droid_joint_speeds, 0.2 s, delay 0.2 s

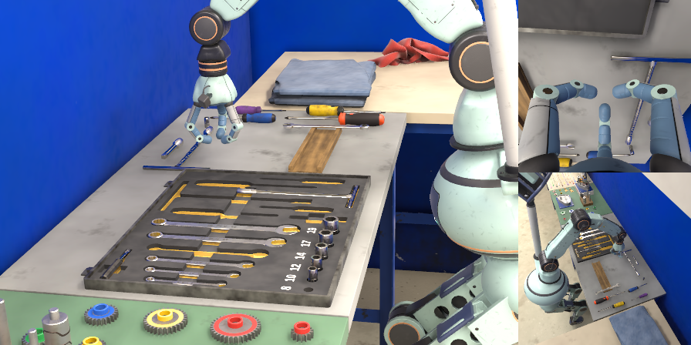R joints -2 27 95 0 47 29, 499 15 854, 0 0 -100, 89 -46 0, 26, tips 0 -20 132, 18 11 133, -18 11 133. Torso joints 197. Base. Camera -21 1704 1423, 23 -91 -34, -97 -23 -5

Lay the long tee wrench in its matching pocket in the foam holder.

[0.19, 0.43, -0.78, 0.04, 0.35, -1.02, 0.82, 0.000, 0.000, 0.000, 0.000, 0.000, 0.000, 0.000, 0.000, 0.000, 0.000, 0.000, 0.000, 0.00]
